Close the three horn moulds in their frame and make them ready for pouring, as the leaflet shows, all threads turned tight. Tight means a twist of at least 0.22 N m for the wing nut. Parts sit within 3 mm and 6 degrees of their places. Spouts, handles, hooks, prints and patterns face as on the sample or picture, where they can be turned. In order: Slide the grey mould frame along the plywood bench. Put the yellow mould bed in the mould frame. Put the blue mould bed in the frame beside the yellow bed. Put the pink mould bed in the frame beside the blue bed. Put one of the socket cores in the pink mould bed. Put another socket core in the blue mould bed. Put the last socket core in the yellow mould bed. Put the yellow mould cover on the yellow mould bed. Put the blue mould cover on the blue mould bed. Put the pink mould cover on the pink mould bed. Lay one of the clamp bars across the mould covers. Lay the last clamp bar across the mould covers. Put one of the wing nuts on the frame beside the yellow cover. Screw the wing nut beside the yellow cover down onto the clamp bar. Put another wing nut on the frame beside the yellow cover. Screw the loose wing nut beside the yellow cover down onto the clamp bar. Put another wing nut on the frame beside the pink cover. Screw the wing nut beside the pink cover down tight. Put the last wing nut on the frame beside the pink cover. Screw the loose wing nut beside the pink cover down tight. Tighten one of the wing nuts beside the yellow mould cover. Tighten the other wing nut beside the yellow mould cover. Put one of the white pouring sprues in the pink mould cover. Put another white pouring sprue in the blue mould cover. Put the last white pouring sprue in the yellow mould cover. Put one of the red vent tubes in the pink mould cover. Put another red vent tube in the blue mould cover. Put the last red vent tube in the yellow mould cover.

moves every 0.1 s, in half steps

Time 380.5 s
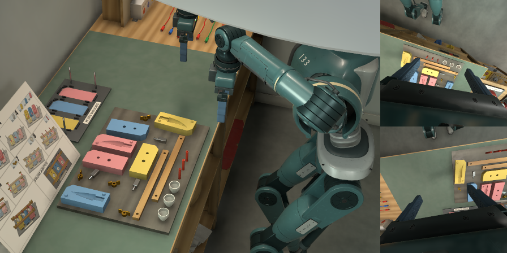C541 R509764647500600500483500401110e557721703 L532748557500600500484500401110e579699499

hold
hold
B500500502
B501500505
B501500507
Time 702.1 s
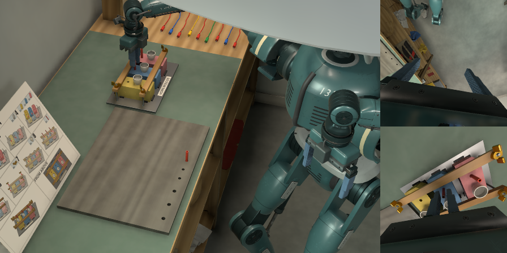C541 R463809689500600500550500587016e537745700 L588748492500600500557500418110e663699483

R509458480
R521456456
R535472427500498500500e516500510
R545492403
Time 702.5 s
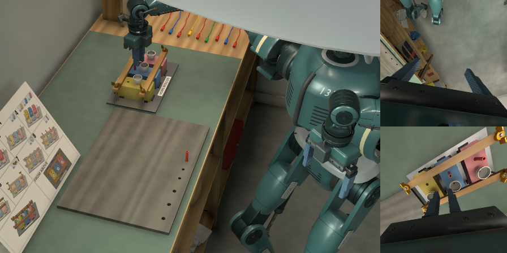C541 R468801677500600500549500587020e539744701 L588748492500600500557500418110e663699483

R548504394500498500500
R549508392498498499500
R549508392498496499500
R551510393
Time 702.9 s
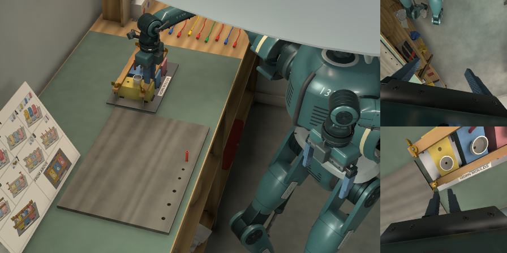C541 R479803653499600501547500588020e539744701 L588748492500600500557500418110e663699483

R551510393499498497500
R548508394499496497500
R548508394
R549508392500498500500
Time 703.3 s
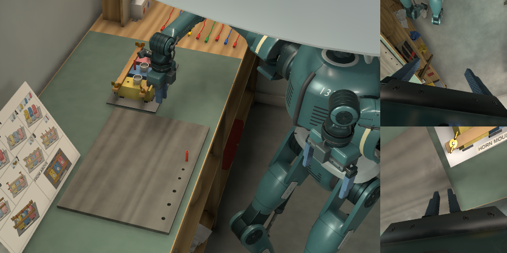C541 R490804630500600501545500589020e530748696 L588748492500600500557500418110e663699483

R551508393500496500500
R550508395
R548508394498498499500e436530428
R549510392498498499500
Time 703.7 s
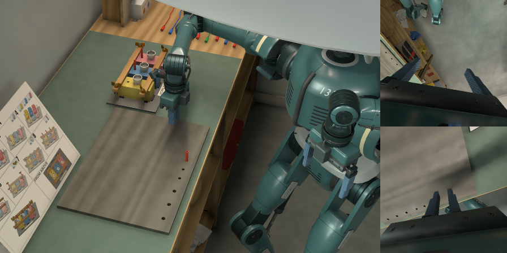C541 R501806606499600500543500590020e516755682 L588748492500600500557500418110e663699483

R550512396
R548516402500498500500
R536522425
R523528451
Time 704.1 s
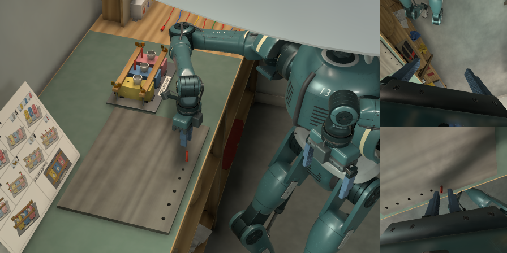C541 R510810587499600501542500591020e505762663 L588748491500600500557500418110e663699483

R510524478
R502518494498498499500
hold
hold
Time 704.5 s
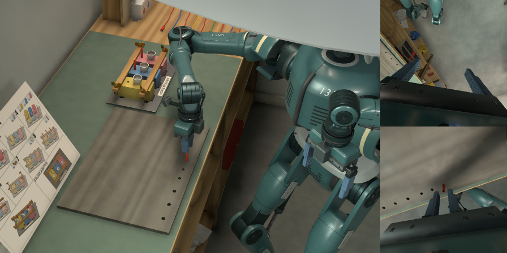C541 R511814586499600500541500591020e505765660 L588748492500600500557500418110e663699483

hold
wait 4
R500506500
R500512500501502498500
R500522500
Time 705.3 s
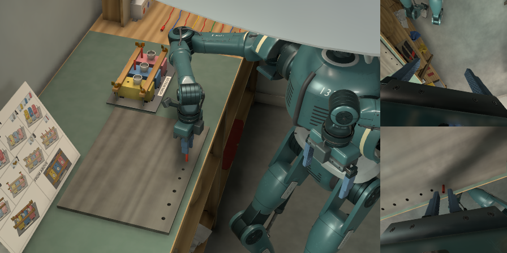C541 R510815586500600500542500591020e505765661 L588748492500600500557500418110e663699483

R500530500
R500532500
R500528500
R501520498
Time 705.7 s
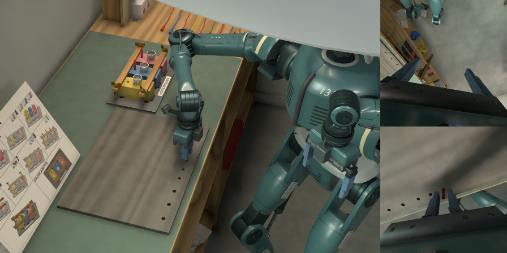C541 R511822586500600500542500591020e505768661 L588748492500600500557500418110e663699483

R500510500
hold
R500500500
R500500500500500500486
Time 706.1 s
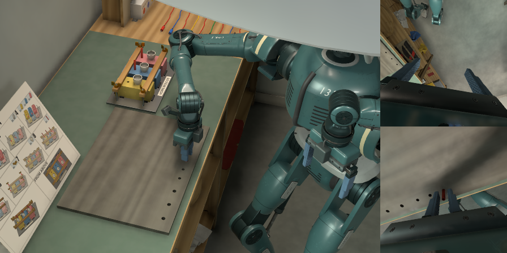C541 R511823586500600500542500591020e505768661 L588748492500600500557500418110e663699483

hold
R500500500
hold
hold
hold
